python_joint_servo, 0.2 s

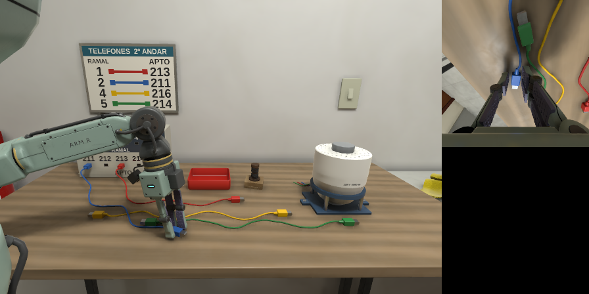R joints -57 93 71 125 -108 -95 30, 591 -73 22, -3 -17 -99, 98 -19 0, 26. Torso joints 584. Base. Camera 134 -243 362, 95 12 -29, 13 -99 1
arm.servo_j([-0.997, 1.621, 1.241, 2.185, -1.894, -1.660, 0.522])
arm.gripper.move(0.026)
torso.move(0.584)
base.move(0.000, 0.000, 0.000)

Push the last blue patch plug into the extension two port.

arm.servo_j([-1.006, 1.617, 1.240, 2.182, -1.894, -1.665, 0.533])
